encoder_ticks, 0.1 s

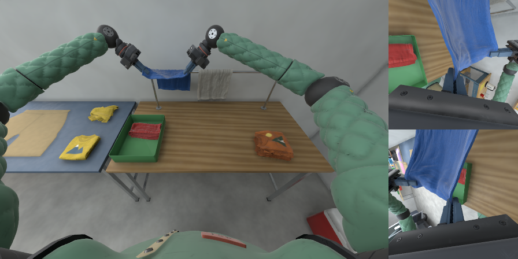R joints 84 30 -73 88 -69 71 39, 848 45 434, -8 66 -74, 26 -71 -66, 3. L joints 83 52 -71 89 -59 81 20, 848 259 433, -7 -66 -75, -25 -71 66, 3. Torso joints 771. Base. Head 0 46. Camera 147 3 730, 69 0 -73, 0 -100 0
3004,2389,1221,3054,1262,2860,2488,3,2994,2639,1236,3057,1377,2972,2281,3,771,0,0,2048,2048,2571

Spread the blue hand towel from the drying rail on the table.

3027,2375,1235,3024,1317,2913,2520,3,3023,2623,1242,3030,1418,3035,2330,4,771,0,0,2048,2048,2571
